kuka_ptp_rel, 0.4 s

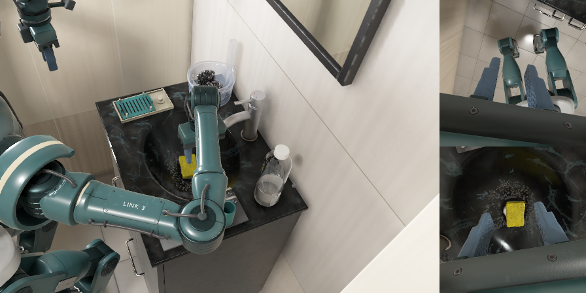R joints 89 74 -82 111 -88 97 -21, 406 -361 929, 0 0 -100, -84 54 0, 56. L joints 118 27 -84 111 -59 98 -118, 330 60 1081, 0 0 -100, -43 -90 0, 34. Torso joints 326. Base. Camera -149 -677 1758, 57 27 -78, 52 -85 9

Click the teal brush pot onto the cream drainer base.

R: PTP_REL {A1 -1.74, A2 14.13, A3 1.54, A4 -0.29, A5 0.14, A6 -0.19, A7 -13.90}
